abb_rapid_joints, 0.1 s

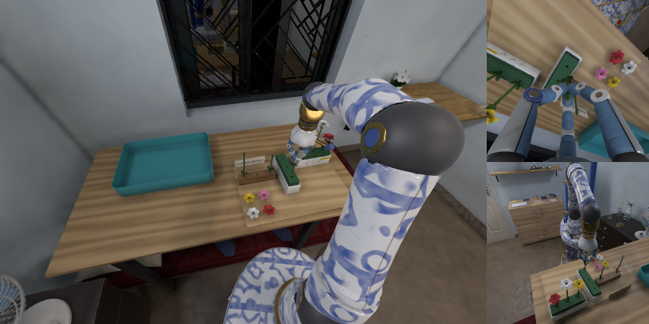R joints 16 21 20 96 -7 64 -105, 515 -1 196, 0 0 -100, -36 93 0, 1, tips 0 -9 146, 7 4 146, -7 4 146. Torso joints 475. Base. Camera 18 158 717, 66 6 -75, 9 -100 0
MoveAbsJ [15.7,20.9,19.6,96.5,-7.4,64.0,-105.0], vmax, fine, tool0;
g_MoveTo 1.0;
Set_thumb [0.0,-9.0,146.1];
Set_index [7.1,3.7,146.4];
Set_middle [-7.4,4.1,146.4];
Set_torso [474.7];
Set_base [0.0,0.0,0.0];

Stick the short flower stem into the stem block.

MoveAbsJ [15.6,21.0,19.4,97.0,-7.7,63.2,-104.6], vmax, fine, tool0;
g_MoveTo 0.0;
Set_thumb [0.0,-0.5,141.3];
Set_index [-3.0,-1.9,140.2];
Set_middle [2.8,-1.7,140.1];
Set_base [0.0,0.1,0.0];
